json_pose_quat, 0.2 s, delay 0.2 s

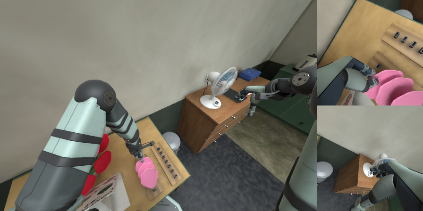R 454 -333 520, 0 0 -100, 100 0 0, 81, tips 13 -10 103, 18 89 104, 3 90 105, -11 90 102. L 348 109 156, -48 -29 -83, -70 -44 56, 0, tips 12 -33 104, 20 -42 105, 5 -43 104, -8 -34 51. Base. Camera 136 2 826, 71 2 -71, 3 -100 0
{"right": {"position": [0.454, -0.333, 0.520], "rotation": [0.001, -0.707, -0.707, 0.001], "gripper": 0.081, "thumb": [0.013, -0.010, 0.103], "index": [0.018, 0.089, 0.104], "middle": [0.003, 0.090, 0.105], "ring": [-0.011, 0.090, 0.102]}, "left": {"position": [0.348, 0.109, 0.156], "rotation": [0.253, 0.836, -0.464, -0.148], "gripper": 0.000, "thumb": [0.012, -0.033, 0.104], "index": [0.020, -0.042, 0.105], "middle": [0.005, -0.043, 0.104], "ring": [-0.008, -0.034, 0.051]}, "base": [0.000, 0.000, 0.000]}

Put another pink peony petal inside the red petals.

{"right": {"position": [0.454, -0.332, 0.520]}, "left": {"position": [0.365, 0.120, 0.192], "thumb": [0.014, -0.043, 0.100], "index": [0.018, -0.036, 0.103], "middle": [0.005, -0.040, 0.102], "ring": [-0.008, -0.035, 0.049]}}
